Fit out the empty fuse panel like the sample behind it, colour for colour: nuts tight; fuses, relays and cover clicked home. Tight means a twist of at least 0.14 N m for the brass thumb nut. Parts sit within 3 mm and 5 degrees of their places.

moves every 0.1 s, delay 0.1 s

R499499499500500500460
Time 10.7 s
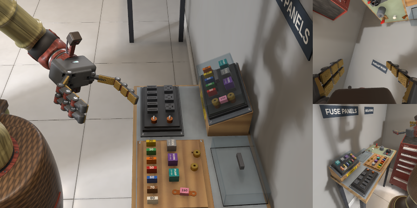C542 R475639404567507426569533565132e381551413

R502502499505504497460
R507506499513511492460
R511508500518515489500
R512509500519516488500
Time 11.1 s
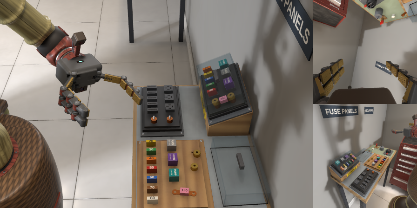C542 R477640404561511422575523562132e385552416

R510509499520516488460
R509508499520516487460
R509508499520516487460
R510508499519516488460
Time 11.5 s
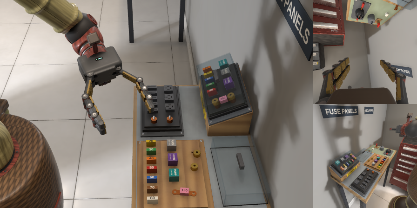C542 R483645404542527413591488540098e392553421

R510508500520516488460
R510509500520516488460
R510509500520516488460
R510509500520516488463
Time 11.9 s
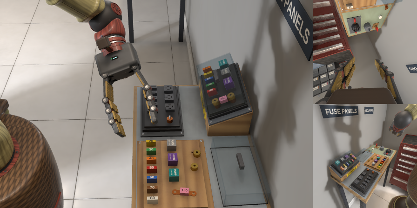C542 R488649404527546416593464509064e397554423

R510508500520516487500
R510508500519516487500
R510509500519516487500
R510509501520516488500
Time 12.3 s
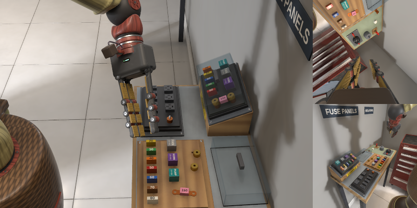C542 R493654405518565426582449475031e399553422

R511508501520516488500
R511508501520516487500
R511509501520516487500
R510508501520516487500
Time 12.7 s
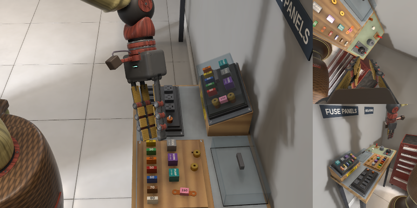C542 R498658406515580442565448445031e399553420

R511508501519516487500
R511508501519516487500
R511509501520516488500
R511508501520516487500
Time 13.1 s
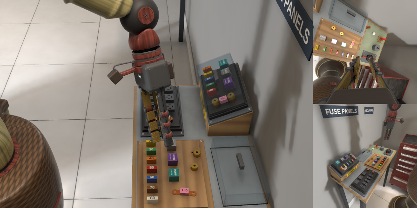C542 R504662407521592465535460415031e397553418

R511508501520516487500
R511508501520516487500
R511508502520516488500
R512509502519516488500
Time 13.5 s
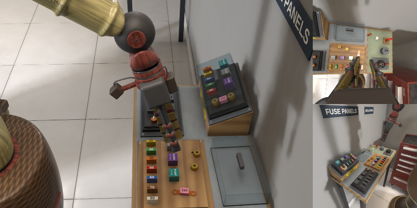C542 R509666407531594484511480403031e394554416

R509507501514512491500
hold
hold
Re497505500
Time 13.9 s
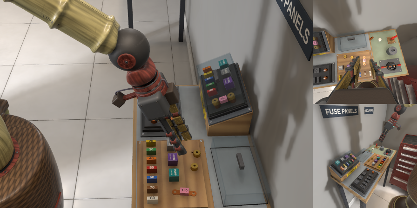C542 R513669408540591497493500400031e394555416

hold
R499499499
R499502499500500499500e501506499
R499508499e500513500
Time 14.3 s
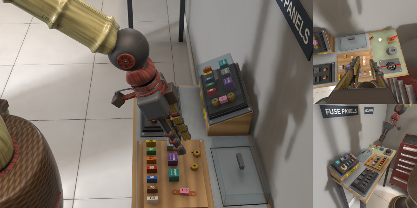C542 R513669408540591497493500400031e394555416

R498515499e501519500
R499519499e502523500
R499525499e503526500
R499529499e505526500
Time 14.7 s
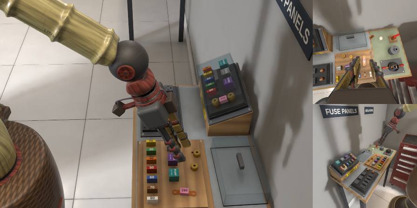C542 R513675408541591497493500400032e393562416

R499525499e504524500
R499522499e503523500
R498520499e502523500
R498520499e502523500
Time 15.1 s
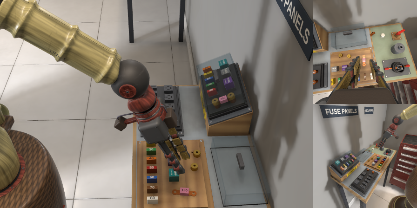C542 R513688408541591497493500400031e394573416

R499520499e502523500
R499521499e503523500
R499521499e503522500
R499518499e502521500
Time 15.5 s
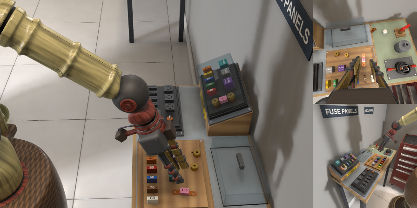C542 R513698408541591497493500400031e394583416

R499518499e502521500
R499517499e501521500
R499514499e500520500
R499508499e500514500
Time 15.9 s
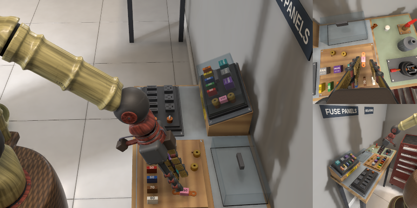C542 R513706408541591497493500400031e394592416

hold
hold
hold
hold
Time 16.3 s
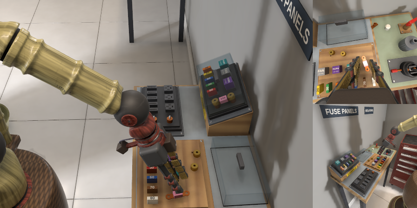C542 R513707408541591497493500400031e393595416

hold
R496499499500497505500
R493499499500493510500
R495502498499490513500
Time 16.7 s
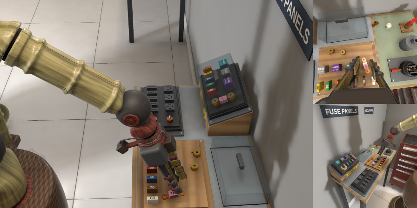C542 R512708408537593498496499400031e394595416

R496505498499489515500
R497506499499489516500
R497506499499489515500
R497506499499490514500
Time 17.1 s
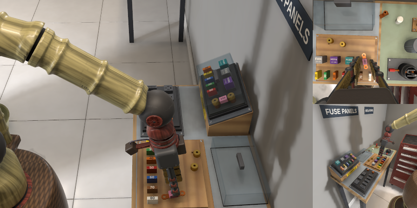C542 R511710407515599500512498401031e406594414

R498506499499492512500
R499503499500495507500
R498501500
R498498499500500500500
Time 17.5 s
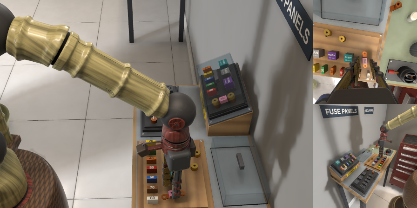C542 R511713407501600500523500403031e417596414

hold
R500500499
R500505500
R500509499
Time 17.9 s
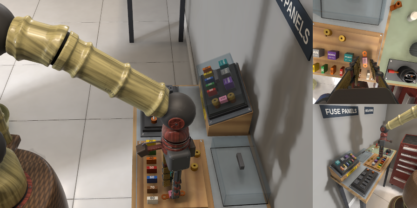C542 R510713407501600500523500403031e417596414

R499510499
R499508499
hold
R499500499
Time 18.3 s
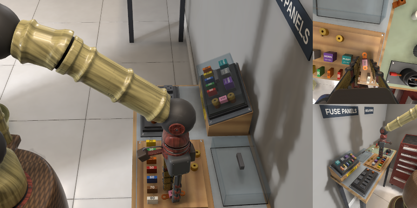C542 R511717407501600500522500403031e419597414

R499498499500500500469
hold
hold
hold
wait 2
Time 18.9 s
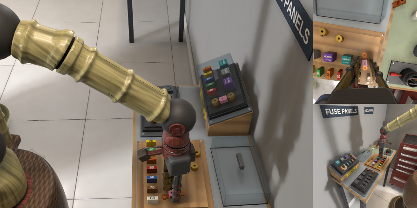C542 R511717407501600500522500403029e419597413

hold
hold
hold
hold
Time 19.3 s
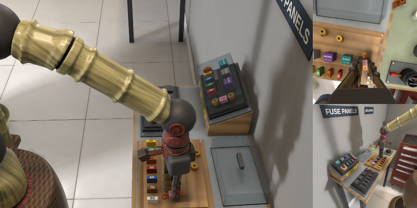C542 R511717407501600500522500403017e419597413

hold
hold
hold
hold
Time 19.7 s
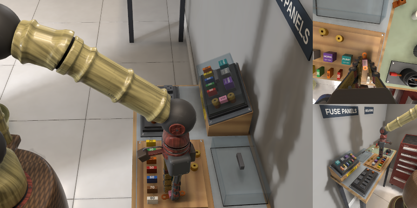C542 R511717407501600500522500403017e419597413

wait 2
R498498499
R498497499
hold
R499498499
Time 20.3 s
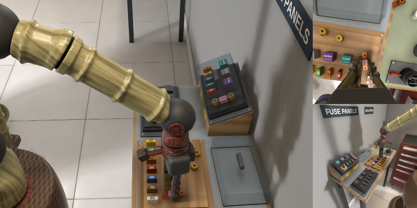C542 R510717407501600500522500403017e419597414

hold
R499497499
R499485499
R499473502
R497469518500502500500
R495473536500503500500
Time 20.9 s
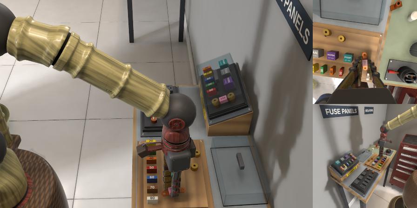C542 R511713407501600500522500403017e416596414

R494483548500504500500
R494490553500505500500
R494495554501505500500
R494495554501505500500e502503512
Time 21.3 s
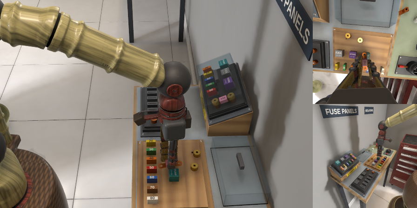C542 R508704426501600499516499401017e412593418

R494495554501505500500e504504512
R494495555501505500500e506503513
R494495555502506500500e508501514
R494496554502505500500e510502515
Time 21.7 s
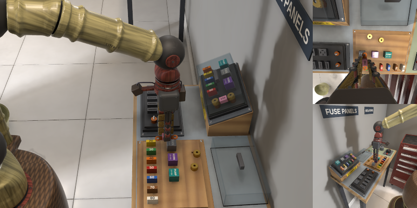C542 R506702450501600499509499400017e412594424

R494498551501504500500e511504516
R494503545e512506516
R496511529501501500500e511507512
R498515512e510507507
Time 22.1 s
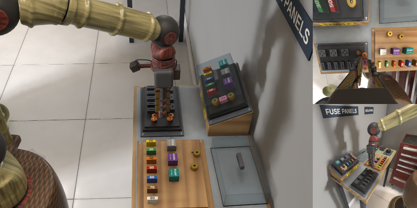C542 R504702472501600499503499400017e415595430

R499511502e507505503
Re505502502
hold
hold
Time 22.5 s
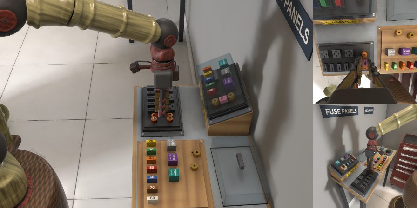C542 R504707476501600500503500400017e417596432

R499501501
R499502502
R499503501
R499503499
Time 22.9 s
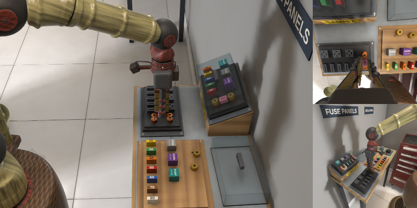C542 R503708476501600500503500400017e418596432

R499504499
R499505499
R499505499
R499504499
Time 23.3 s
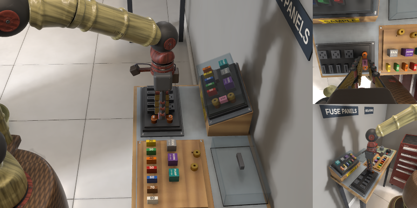C542 R504710476501600500503500400017e418597433

hold
hold
R498500499500500500510
R498500499500500500509
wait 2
